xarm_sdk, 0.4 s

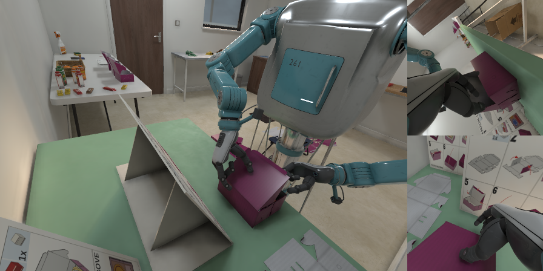R 468 90 106, -36 52 -78, 89 -5 -45, 43, tips 15 7 124, 15 86 126, 6 43 74. L 363 178 96, 99 1 -14, -2 100 -7, 8, tips 15 -31 125, 15 -63 125, 7 -44 74. Base. Camera 810 326 465, -55 -66 -51, -80 59 10
right.set_servo_cartesian([468.3, 90.1, 105.5, -150.0, -26.4, 72.5])
right.set_gripper_position(377)
right.move_thumb(15.4, 7.1, 124.4)
right.move_index(15.4, 86.4, 125.6)
right.move_middle(6.1, 43.1, 74.2)
left.set_servo_cartesian([362.6, 178.2, 96.0, -154.4, 80.9, -153.7])
left.set_gripper_position(67)
left.move_thumb(14.8, -30.9, 124.5)
left.move_index(15.2, -63.2, 125.1)
left.move_middle(6.6, -43.6, 74.0)
base.move(0.0, 0.0, 0.0)

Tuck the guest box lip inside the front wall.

right.set_servo_cartesian([459.8, 90.5, 98.4, -150.1, -26.4, 72.4])
right.set_gripper_position(383)
right.move_thumb(15.1, 6.6, 124.4)
right.move_index(15.4, 86.6, 125.6)
right.move_middle(6.3, 43.1, 74.0)
left.set_servo_cartesian([327.2, 129.8, 94.9, -223.9, 80.1, -225.5])
left.set_gripper_position(69)
left.move_thumb(14.8, -30.5, 124.5)
left.move_index(14.9, -63.4, 125.0)
left.move_middle(6.6, -43.5, 74.1)
